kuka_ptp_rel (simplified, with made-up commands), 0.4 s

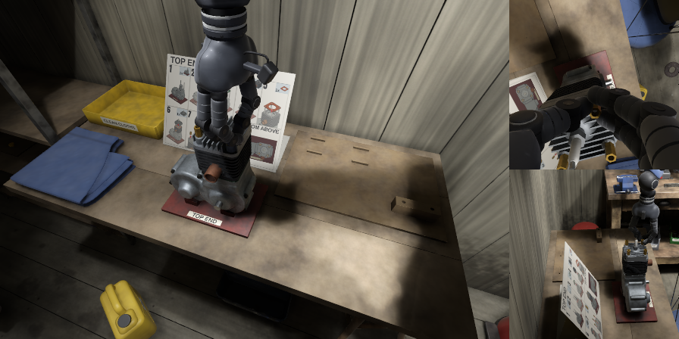R joints 134 10 -101 121 -63 35 55, 491 134 302, 0 1 -100, -88 48 0, 0, tips 0 -13 175, 15 1 174, -15 14 178. Torso joints 611. Base. Camera 134 14 606, 66 15 -74, 21 -98 0

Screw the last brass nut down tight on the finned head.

PTP_REL {A1 -2.59, A2 -0.10, A3 2.97, A4 -0.29, A5 -3.58, A6 -0.66, A7 41.63}
SET_thumb({thumb_x 0.0, thumb_y 1.1, thumb_z -0.2})
SET_index({index_x 0.0, index_y -1.0, index_z -0.1})
SET_middle({middle_x 0.0, middle_y -1.1, middle_z -0.4})
